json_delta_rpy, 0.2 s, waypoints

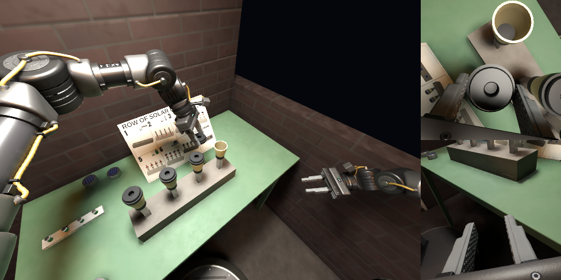R 426 -399 98, 7 95 -32, 100 -4 8, 35. L 569 36 241, -5 -35 -93, -98 18 -1, 56. Base. Camera 132 -2 665, 70 -1 -71, -2 -100 0

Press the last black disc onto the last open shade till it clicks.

{"right": {"position": {"x": -0.2, "y": 0.3, "z": 0.4}}, "left": {"position": {"x": -5.9, "y": -54.2, "z": 19.9}, "rotation": {"roll": 0.5, "pitch": 0.0, "yaw": 1.0}, "grip": 0.42}}
